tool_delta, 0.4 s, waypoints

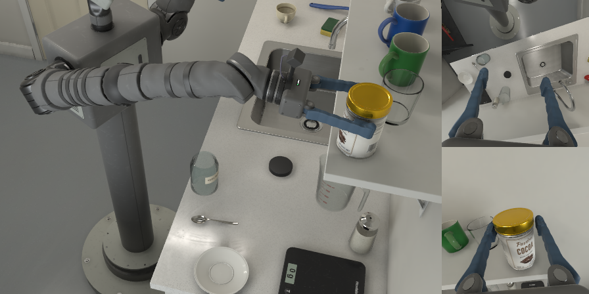R 287 660 710, 96 8 -25, -26 0 -97, 93. L 54 738 1283, 0 100 0, 65 0 76, 124. Camera 1276, 1 73 68, 100 -2 0

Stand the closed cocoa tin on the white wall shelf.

R502500495500500500509 L500500500
